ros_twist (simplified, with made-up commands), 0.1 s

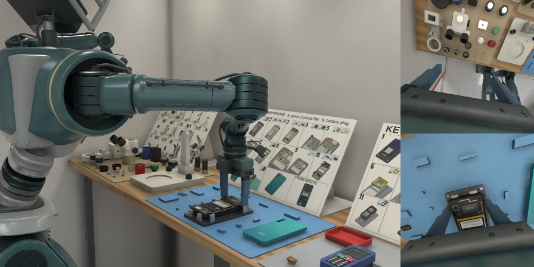R 466 -197 42, 0 0 -100, -1 -100 0, 77. L 365 430 295, 0 0 -100, 0 -100 0, 110. Base. Camera -278 -1026 415, 59 79 -17, 80 -60 1

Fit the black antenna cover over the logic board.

right_twist: {linear: {x: -0.001, y: -0.001, z: 0.007}, angular: {x: 0.00, y: 0.00, z: 0.00}}
right_gripper: {position: 0.077}
left_twist: {linear: {x: 0.000, y: 0.000, z: 0.000}, angular: {x: 0.00, y: 0.00, z: 0.00}}
left_gripper: {position: 0.110}
cmd_vel: {linear: {x: 0.000, y: 0.000}, angular: {z: 0.00}}
